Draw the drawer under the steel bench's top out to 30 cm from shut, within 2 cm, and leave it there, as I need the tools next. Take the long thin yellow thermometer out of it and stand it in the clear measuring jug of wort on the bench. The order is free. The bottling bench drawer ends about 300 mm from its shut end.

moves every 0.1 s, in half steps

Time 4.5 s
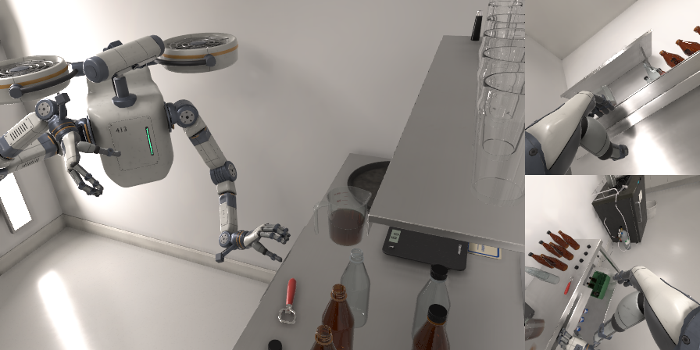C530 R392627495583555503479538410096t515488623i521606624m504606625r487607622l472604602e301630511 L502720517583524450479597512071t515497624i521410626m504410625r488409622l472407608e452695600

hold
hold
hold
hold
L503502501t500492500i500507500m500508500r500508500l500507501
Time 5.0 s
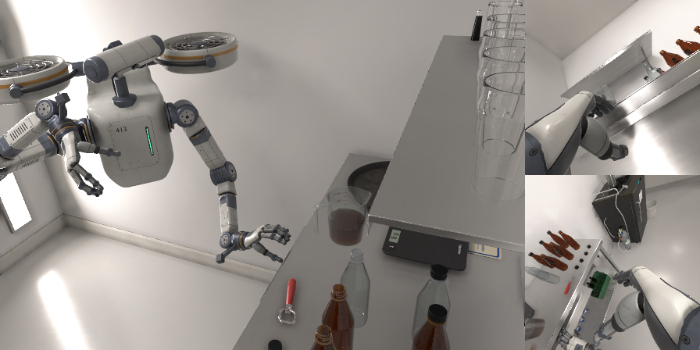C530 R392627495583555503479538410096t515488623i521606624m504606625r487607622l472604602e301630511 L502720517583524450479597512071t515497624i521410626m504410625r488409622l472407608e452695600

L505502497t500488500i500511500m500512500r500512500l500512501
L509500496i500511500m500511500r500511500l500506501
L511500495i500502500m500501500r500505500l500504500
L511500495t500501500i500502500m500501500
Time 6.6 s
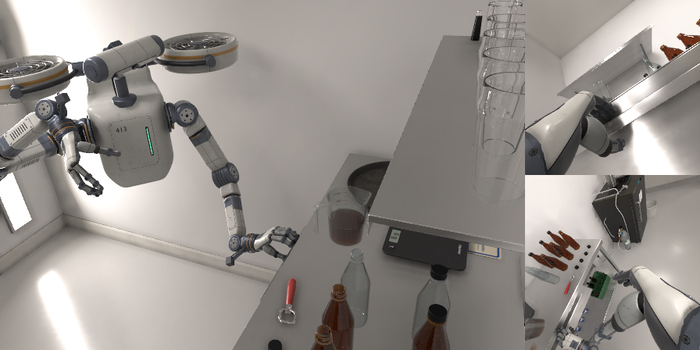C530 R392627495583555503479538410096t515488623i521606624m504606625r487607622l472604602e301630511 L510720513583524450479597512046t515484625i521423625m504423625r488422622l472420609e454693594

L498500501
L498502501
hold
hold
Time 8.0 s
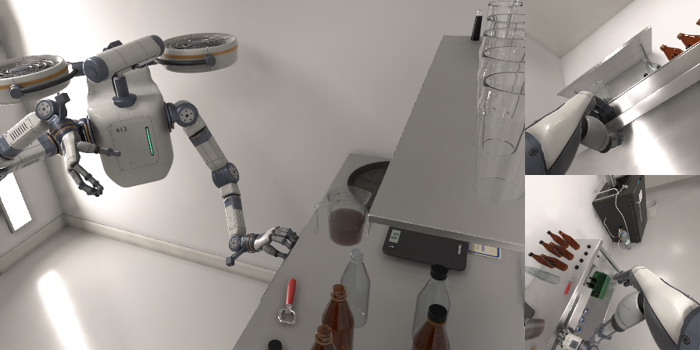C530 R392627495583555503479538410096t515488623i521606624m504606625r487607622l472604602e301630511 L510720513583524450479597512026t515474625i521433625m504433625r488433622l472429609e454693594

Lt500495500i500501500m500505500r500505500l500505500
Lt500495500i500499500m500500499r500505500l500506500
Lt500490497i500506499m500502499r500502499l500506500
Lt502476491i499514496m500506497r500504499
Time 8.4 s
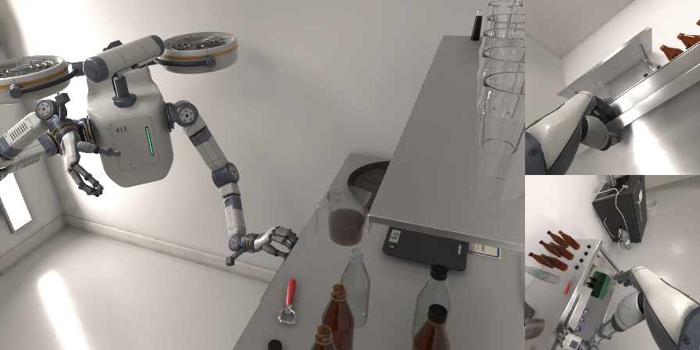C530 R392627495583555503479538410096t515488623i521606624m504606625r487607622l472604602e301630511 L510720513583524450479597512022t515471625i521434626m504434625r487436622l472436609e454693594

Lt504464483i499521493m500511496r501506498
L500500500500500500500t504464482i499521492m500512495
L495500503t504464483i499522492m501512496r501507498l501501500
L482500508
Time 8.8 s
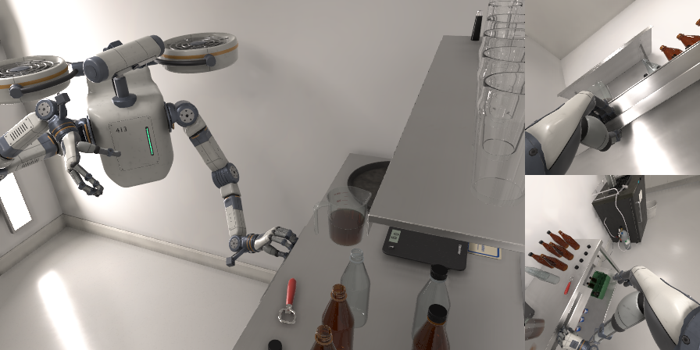C530 R392627495583555503479538410096t515488623i521606624m504606625r487607622l472604602e301630511 L510720513583524450480597513018t516469624i521435625m504435625r488436622l472438609e454693594

L464500517
L444500526t504464482i500521492
L427500534
L417500539
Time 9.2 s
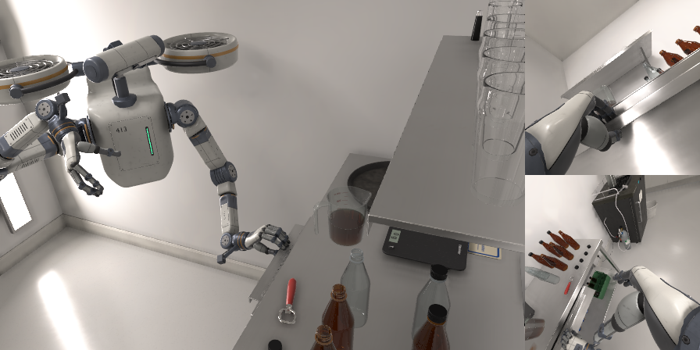C530 R392627495583555503479538410096t515488623i521606624m504606625r487607622l472604602e301630511 L500720518583523450480597513018t516469624i521436625m505435625r488436622l473439609e451695601

L411500541
L411500541
L411500541
L409500542
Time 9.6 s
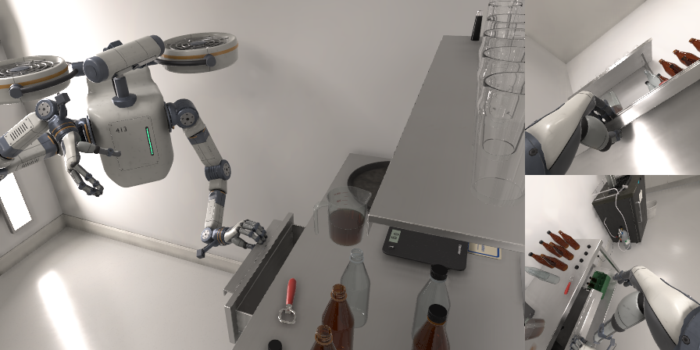C530 R392627495583555503479538410096t515488623i521606624m504606625r487607622l472604602e301630511 L482720526583523450480597513018t516469624i521436625m505435625r488436622l473439609e445697610

L409500542
L409500542
L409500542
L411500541
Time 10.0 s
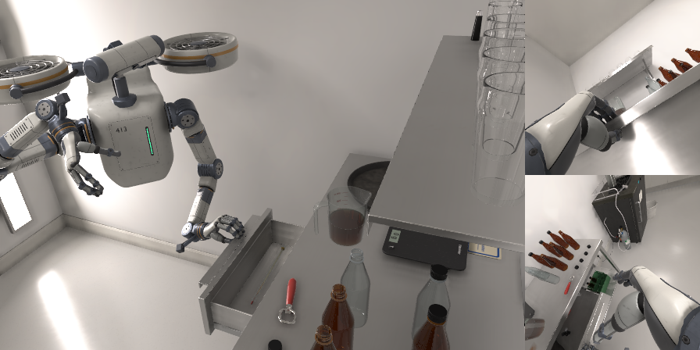C530 R392627495583555503479538410096t515488623i521606624m504606625r487607622l472604602e301630511 L463720535584523450480597513018t516469624i521436625m505435625r488436622l473439609e436697617

L415498540
L422498536
L433500531
L447500525
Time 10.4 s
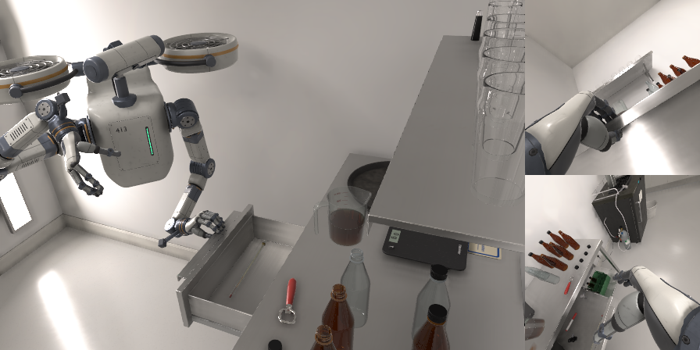C530 R392627495583555503479538410096t515488623i521606624m504606625r487607622l472604602e301630511 L447720542584523450481597513018t516469624i521436625m505436625r488437622l473439609e428697621

L465500519
L483498510
hold
L498500501
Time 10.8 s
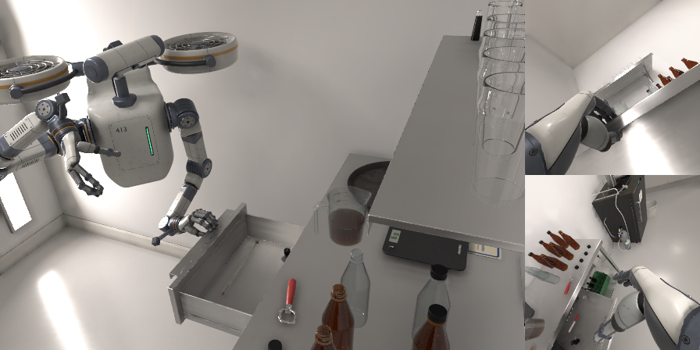C530 R392627495583555503479538410096t515488623i521606624m504606625r487607622l472604602e301630511 L442720545583523450481597513018t516469624i521436625m505436625r488437622l473439609e426697622

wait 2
Lt502473489i500514495m500507497r500504498
L496500502t500492498i500504499m500502499r500501500
Lt500501500i500499500m500499500r500499500l500499500
Lt500503500i499497500m500497500r500497500l500496500
Lt500506500i500495500m500495500r500494500l500493500
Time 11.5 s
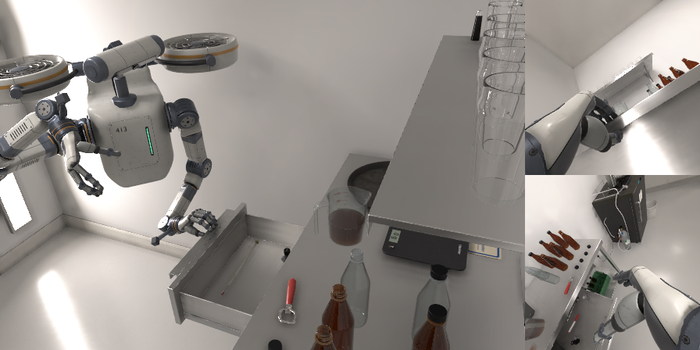C530 R392627495583555503479538410096t515488623i521606624m504606625r487607622l472604602e301630511 L442720545583524450480597513023t516472625i521434625m505434625r488435622l473438609e426697622

Lt500518499i500482499m500482499r500484500l500483501
L499500503t500530499i500472500m500472500r500478500l499472499
L495500504t500524500i500477500m500477500r500481501
L484500508r500484499l501487497
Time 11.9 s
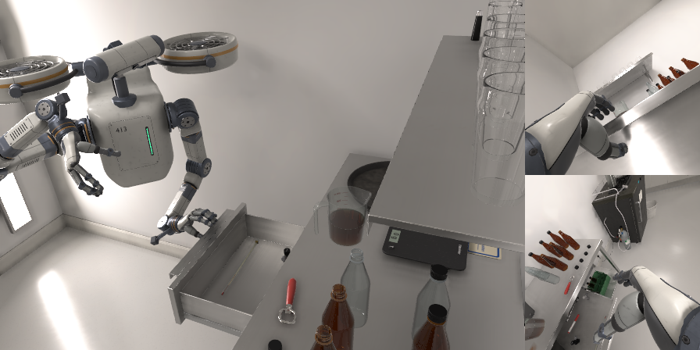C530 R392627495583555503479538410096t515488623i521606624m504606625r487607622l472604602e301630511 L441720545583524450480597513074t516498624i521408626m505409625r488414622l472410609e425696622

L475496512t499503500l501494498
L473484513502500504500r500495499l500495498
L476468511503500507500
L485460507504500509500
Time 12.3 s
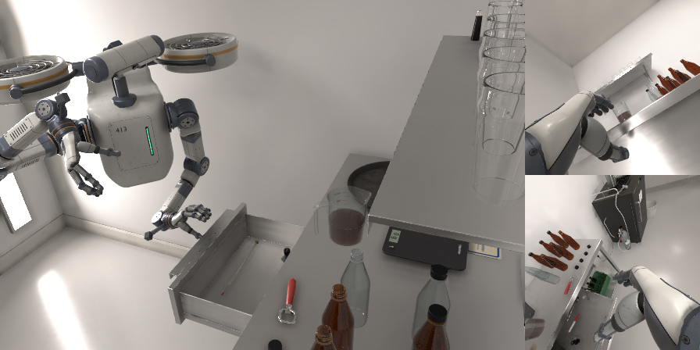C530 R392627495583555503479538410096t515488623i521606624m504606625r487607622l472604602e301630511 L436717548582527450477596514080t515501624i521406625m505406625r488405621l473406607e423695625

L495458503507500510500
L500474500
hold
L500498500
hold
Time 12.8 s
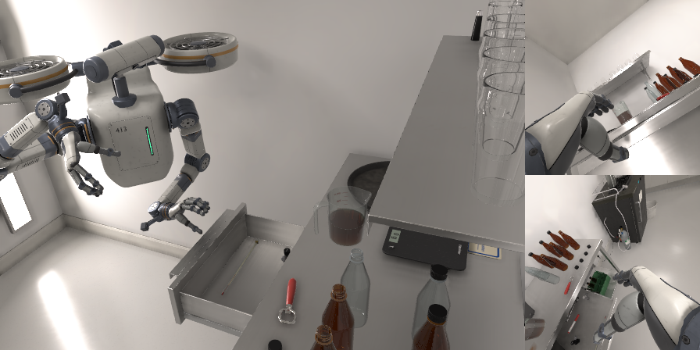C530 R392627495583555503479538410096t515488623i521606624m504606625r487607622l472604602e301630511 L435711548581533451472595517080t515501624i521406625m505406625r488405622l473406607e424693629

L500500500
Lt500501500i499498500m499506499r500502500
Lt500505500i497494500m500526491r500517498l500507502
Lt500509499i495491499m501542474r501545480l504534500
Lt500510499i495491498m502540458r502551456l507554479
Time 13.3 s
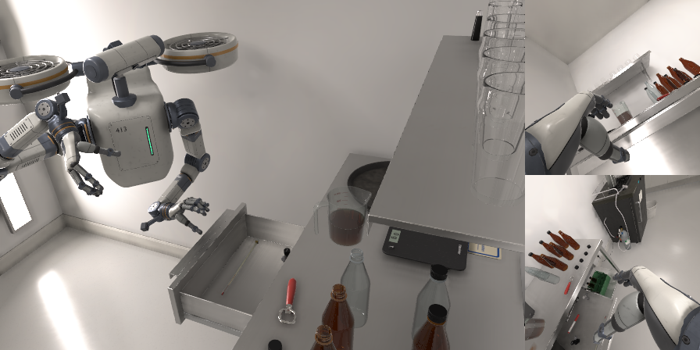C530 R392627495583555503479538410096t515488623i521606624m504606625r487607622l472604602e301630511 L435711548581532451473595517075t515505624i518399625m505431616r488425618l474416611e424693629

Li498495499m500525461r502535450l505545456
Li498497499m500510475r501512468l502522456
Lt501501500m501503490l500503474
Lm501501496r500500498
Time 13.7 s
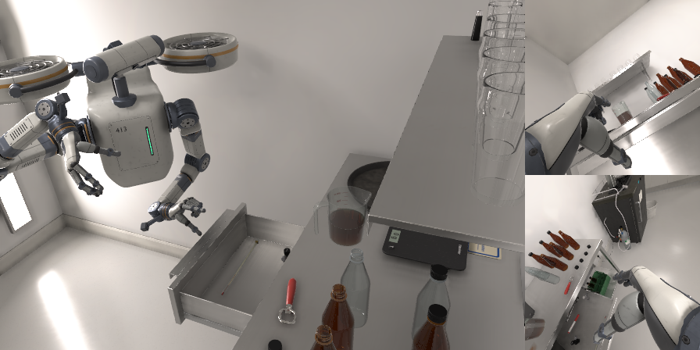C530 R392627495583555503479538410096t515488623i521606624m504606625r487607622l472604602e301630511 L435711548581532451473595517071t515512623i516395624m506456576r490460571l478462565e424693629

L500498500t500490501i499506501r500499495l501499495
L495486498505508491500t500488501i499511501
L490472493511518482500t500487501i500513501l500499497e521490521
L489462492518524476500t500490497i500513494
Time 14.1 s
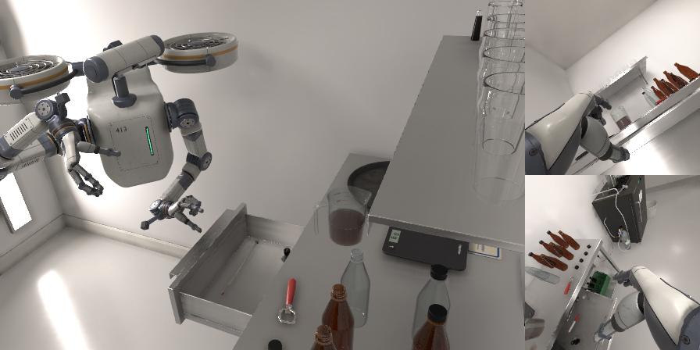C530 R392627495583555503479538410096t515488623i521606624m504606625r487607622l472604602e301630511 L434708547580529447480595522055t515501624i515405625m506456575r490459566l479461560e426692631

L493456490520530473500t500489491i500513487
L500458485521534470500t501487483i501513483
L506462480523536469500t501490485i501510488
L516472473526534470500t501489490i502510494
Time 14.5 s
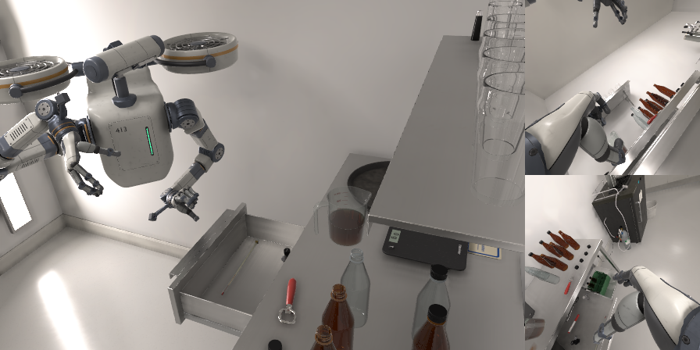C530 R392627495583555503479538410096t515488623i521606624m504606625r487607622l472604602e301630511 L433698543571523433508591540031t516486610i516423609m506456575r490459566l478461560e440687638

L525482468529534471500t501489496i501509499
L533490462534534473500i501505500
L539500460536532474500t500498500i500503500
L541508461537532476500
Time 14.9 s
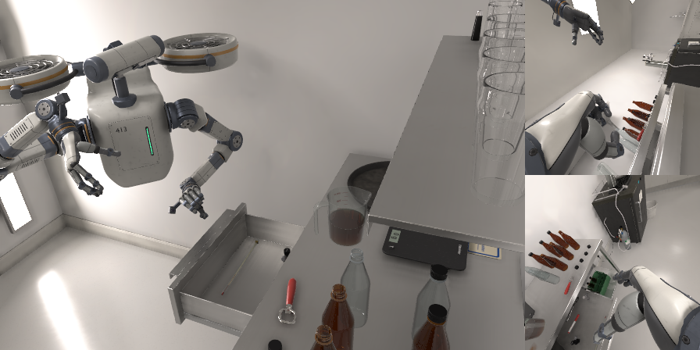C530 R392627495583555503479538410096t515488623i521606624m504606625r487607622l472604602e301630511 L439696535558528423538574555017t517476606i517431608m506456575r490459566l478461560e459677638

L544516462538530478500t500501500
L547522465539530480500t500501500
L547526469540530481500t500497499i501505499m500500498r500500499l501500499
L548528475543530482500t500498500i500501500m500500499r500501500l501500500
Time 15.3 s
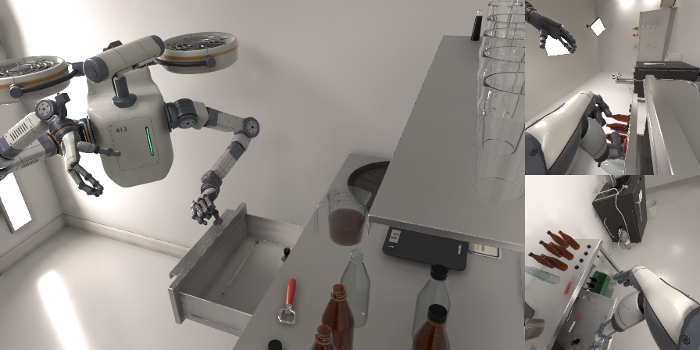C530 R392627495583555503479538410096t515488623i521606624m504606625r487607622l472604602e301630511 L449701527545543421562548562017t517477606i517432608m506456574r490459566l478461559e476663632

L550530483543528484500t500495499i501504499m500500499r500500499l501500499
L549532492543530484500t500499500i499498500m500500501r500500501l500500501
L549530497542530487500i500498500
L543526502537526489500
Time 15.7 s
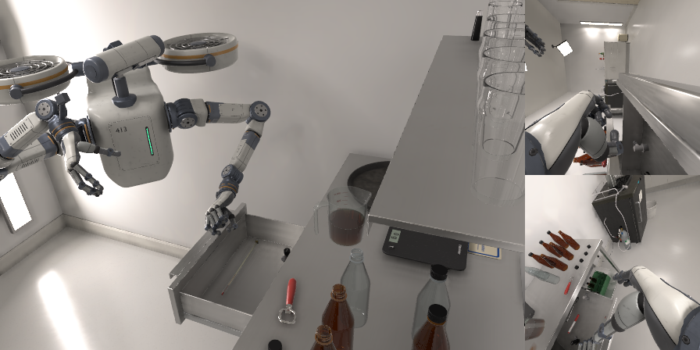C530 R392627495583555503479538410096t515488623i521606624m504606625r487607622l472604602e301630511 L459709525534563430580520556014t517474606i517433607m506456574r490460566l479461560e487646623

L535522508529522491500
L531520510525520493500
L535524514530524493500
L541530523538532491500
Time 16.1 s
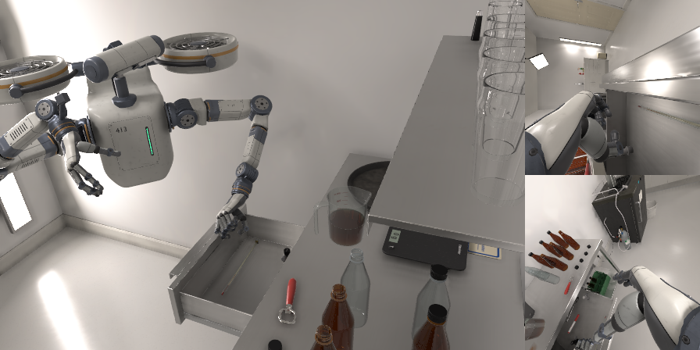C530 R392627495583555503479538410096t515488623i521606624m504606625r487607622l472604602e301630511 L466714527526575439590503543015t517474606i517432607m506456574r490460566l478461560e489641620

L544534533542536491500
L542534538540538492500e499534483
L536538543541540494500
L527538549541542494500
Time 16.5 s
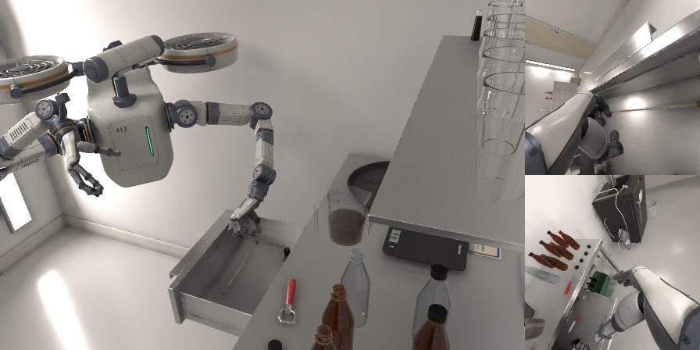C530 R392627495583555503479538410096t515488623i521606624m504606625r487607622l472604602e301630511 L475722536517589458598489515015t517474606i517432607m506456574r490460566l479461560e489648616

L521540554542542496500
L513542556540542497500
L504542551537540498500
L500538548534538497500
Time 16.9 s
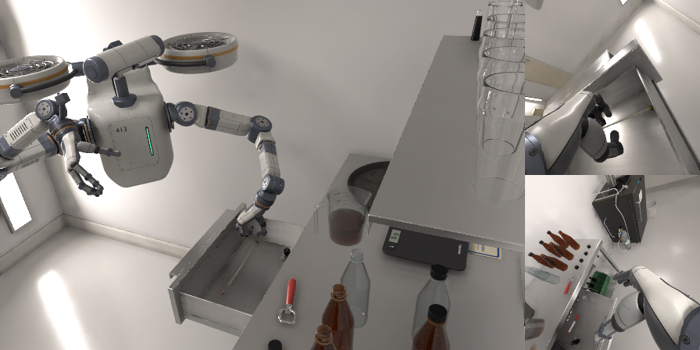C530 R392627495583555503479538410096t515488623i521606624m504606625r487607622l472604602e301630511 L478731548509598482597487480015t517474606i517432607m506456574r490460566l479461560e487658609

L497532541528532498500
L496526533522526499500
L496516520513516500500
L497508508
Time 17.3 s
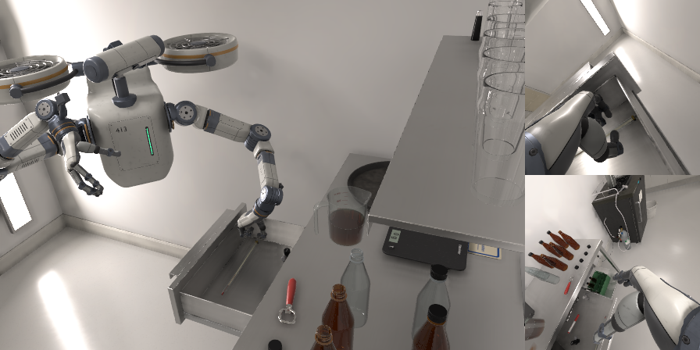C530 R392627495583555503479538410096t515488623i521606624m504606625r487607622l472604602e301630511 L478736555508600496591491460015t517474606i517433607m506456574r490460566l479461560e486662604

hold
hold
L496502502501500502500t500501501i499497501
L500510500504498509500t500504501i499493501
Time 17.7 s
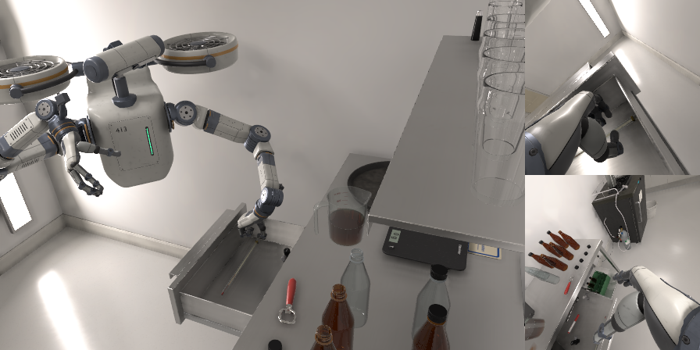C530 R392627495583555503479538410096t515488623i521606624m504606625r487607622l472604602e301630511 L478737556507600497591493460015t517474606i517433607m506456574r490460566l479461560e485663603

L503520496506498517500t500504500
L502532495506498517500i499494500
L500540496505498511500
L499536498503498505500i500501499
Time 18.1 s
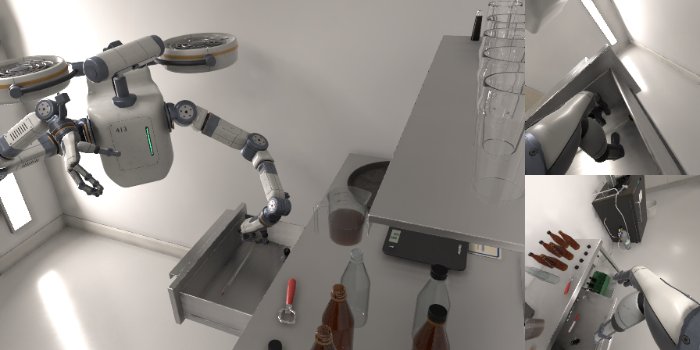C530 R392627495583555503479538410096t515488623i521606624m504606625r487607622l472604602e301630511 L478743555495600502592505461022t517478606i516425608m506456574r490460566l479461560e482669596

L499528503
L501516502
L500506500i500501500
hold
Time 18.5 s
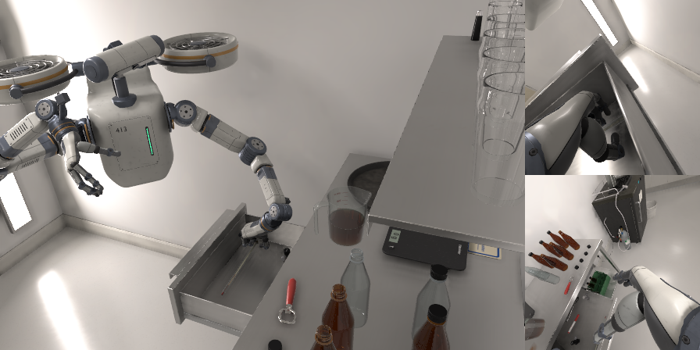C530 R392627495583555503479538410096t515488623i521606624m504606625r487607622l472604602e301630511 L478747555494600502592506461021t517478606i517427607m506456574r490460566l479461560e481671595

hold
L500502500i500501500
L500508500
L500512500
L500510500
